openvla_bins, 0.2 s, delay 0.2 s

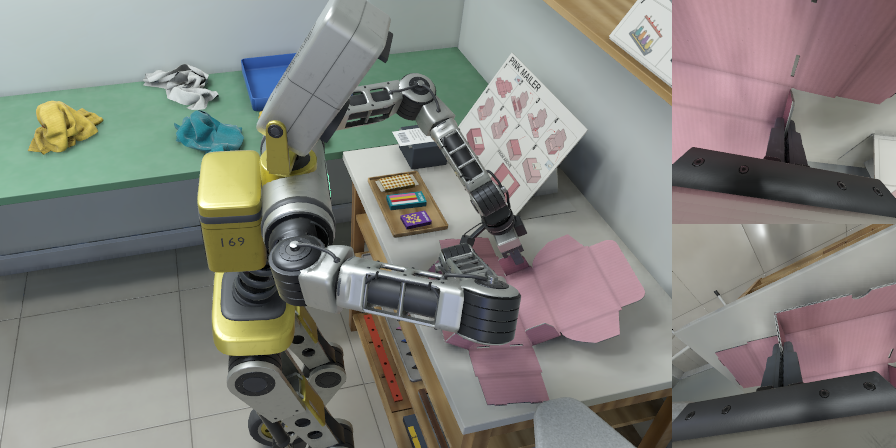R 272 223 1357, 21 73 65, -6 -65 76, 2. L 425 79 1525, 48 64 61, -7 -66 75, 2. Base. Camera 1121, 0 -75 -66

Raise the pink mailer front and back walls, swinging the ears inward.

135 128 129 127 110 148 0 121 128 128 128 146 109 0 128 128 128
